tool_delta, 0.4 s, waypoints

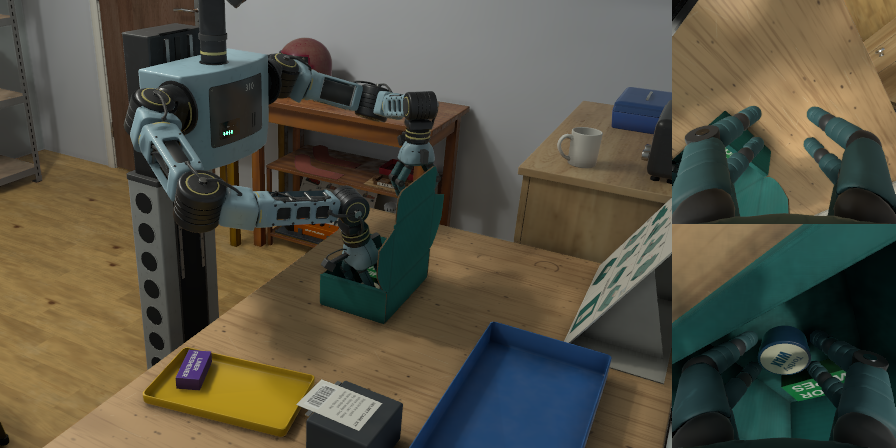R 93 773 1343, 23 96 14, -52 0 85, 51, tips 19 -33 131, 19 33 131, -19 33 131, -19 -33 131. L 211 647 1607, 1 100 0, 93 -1 36, 44, tips 19 30 131, 19 -30 132, -19 -30 131, -19 30 131. Base. Camera 798, 1 42 91, 100 -3 0

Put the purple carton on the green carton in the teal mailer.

R488498427501500504499t500499500m500501500r500499500 L500500500500500500501t500500500i500500500m500500500r500500500
